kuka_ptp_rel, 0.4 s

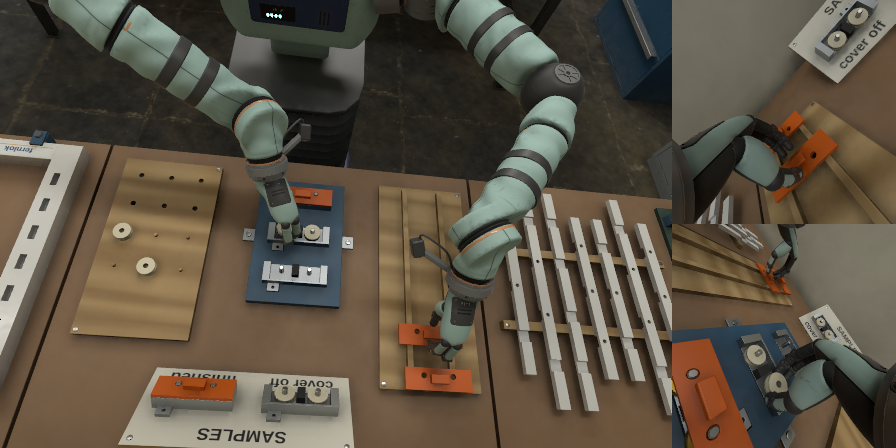R joints 125 38 -113 108 74 -51 106, 520 17 40, 1 0 -100, 92 39 1, 24, tips 13 20 105, 20 56 105, 5 57 105. L joints 85 62 -70 77 85 -66 60, 689 277 43, 0 0 -100, -100 -1 0, 23, tips 13 -22 104, 20 -57 105, 5 -57 105. Torso joints 177. Camera 816 52 677, -44 8 -90, -5 99 11

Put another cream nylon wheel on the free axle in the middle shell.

R: PTP_REL {A1 0.98, A2 0.49, A3 0.20, A4 0.13, A5 1.53, A6 0.05, A7 -1.08}
R: GRIP(30.1)
R: SET_thumb({thumb_x -0.2, thumb_y -6.0, thumb_z 0.5})
R: SET_index({index_x 0.3, index_y 5.2, index_z 0.1})
R: SET_middle({middle_x -0.2, middle_y 5.3, middle_z 0.3})
L: PTP_REL {A1 -0.79, A2 -0.36, A3 -0.11, A4 -0.10, A5 -1.01, A6 0.87, A7 0.15}
L: GRIP(12.4)
L: SET_thumb({thumb_x 0.1, thumb_y -1.6, thumb_z 1.0})
L: SET_index({index_x 0.0, index_y 2.1, index_z 1.0})
L: SET_middle({middle_x 0.0, middle_y 3.7, middle_z 0.1})
